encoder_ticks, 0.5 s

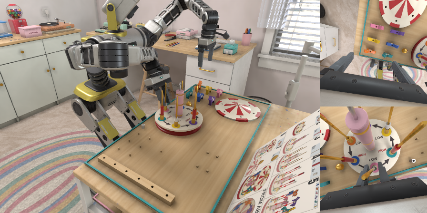R joints 105 19 -104 131 -109 87 121, 349 -45 79, 45 -6 -89, -14 -99 0, 26. L joints -26 132 33 113 124 -76 40, 384 270 185, 0 0 -100, 0 -100 0, 110. Torso joints 220. Base. Camera 793 -739 527, -49 72 -50, 83 56 0
3243,2263,862,3535,811,3038,3428,26,1750,3547,2420,3330,3462,1182,2499,110,220,0,0,2048

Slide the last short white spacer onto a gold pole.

3358,2299,1003,3502,1005,3097,3333,30,1749,3547,2420,3330,3461,1183,2499,110,221,0,0,2048
